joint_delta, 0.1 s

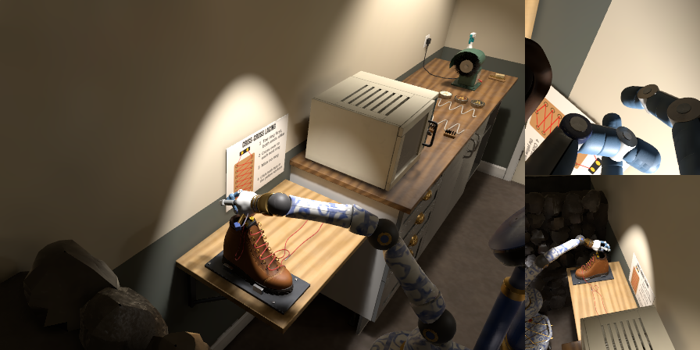R joints 10 37 37 56 114 -43 -128, 813 29 1075, 87 -19 -45, 44 -10 89, 26, tips 0 28 104, 15 8 147, -15 8 147. Torso joints 329. Base. Camera 121 1125 2038, 38 -75 -54, -87 -48 5

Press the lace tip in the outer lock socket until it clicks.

R497502496501494505507501t500502494i499500500m501500500
